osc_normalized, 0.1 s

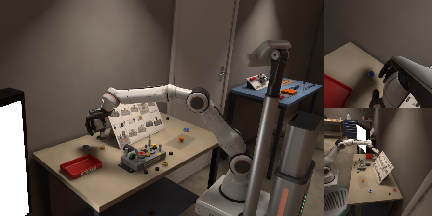R 778 266 89, -1 0 -100, 99 -16 -1, 28, tips 23 32 154, 23 100 156, 9 62 105, -14 57 94, -30 55 85. Base. Camera -326 1218 794, 55 -77 -34, -80 -60 6

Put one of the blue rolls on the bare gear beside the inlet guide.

[0.111, 0.001, -0.067, 0.008, -0.001, -0.070, 0.59, 0.000, 0.000, 0.000, 0.000, 0.000, 0.000, 0.000, 0.000, 0.000, 0.000, 0.000, 0.000, 0.000, 0.000, 0.000, 0.000, 0.000, 0.000]
